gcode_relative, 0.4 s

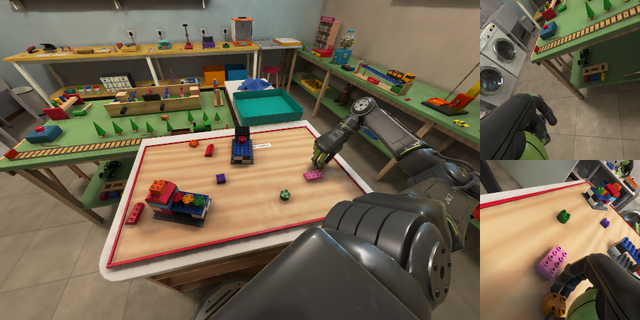R 251 -564 33, 0 1 -100, 20 98 1, 25, tips 15 26 124, 24 65 125, 6 66 125, -10 40 61, -21 39 55. L 547 373 131, -4 -1 -100, -99 -16 4, 33, tips 15 -14 110, 15 -80 111, 6 -44 74, -10 -41 66, -22 -40 59. Base. Head -36 45. Camera 86 -49 486, 57 -41 -71, -58 -81 0

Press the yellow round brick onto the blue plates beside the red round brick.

T1 G91 G1 X4.5 Y4.1 Z16.1 A-0.2 B-0.4 C-1.0 S10.0
T1 M100 (thumb) 0.7 2.5 -1.9
T1 M100 (index) -0.1 -1.3 -0.3
T1 M100 (middle) 0.2 -2.2 -0.9
T1 M100 (ring) 0.2 0.8 -3.0
T1 M100 (little) -1.1 1.1 -2.3
T2 G91 G1 X0.0 Y0.0 Z0.0 A0.0 B0.0 C0.0 S33.7
